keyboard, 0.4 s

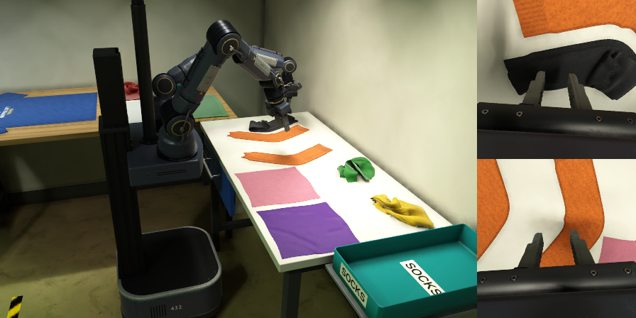R 189 636 1597, 29 94 18, 51 0 -86, 39. L 227 691 1948, -5 100 -2, -88 -6 -47, 33. Base. Camera 1568, 0 44 90, 100 -1 0

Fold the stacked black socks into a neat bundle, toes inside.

L> d11 r1 w22 i2 q7 l4 z5
